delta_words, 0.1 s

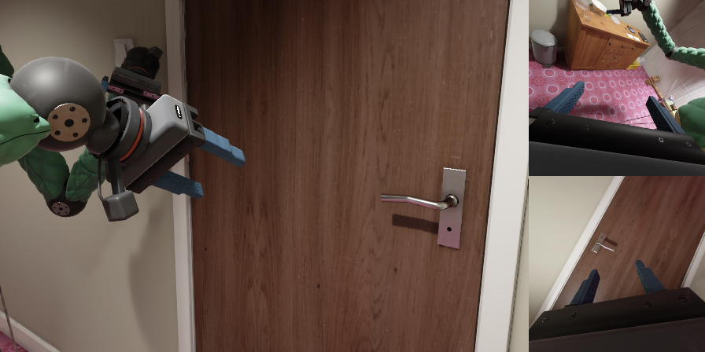R -62 132 611, 64 45 63, -73 61 30, 65. L -292 96 1095, 5 45 -89, -91 -35 -23, 110. Camera 1266, 0 22 98, 100 0 0

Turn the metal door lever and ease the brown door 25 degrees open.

R right 26 away 23 tipnear 3 ccw 3 tipright 1 close 19 L left 2 down 1 near 3 tipaway 0
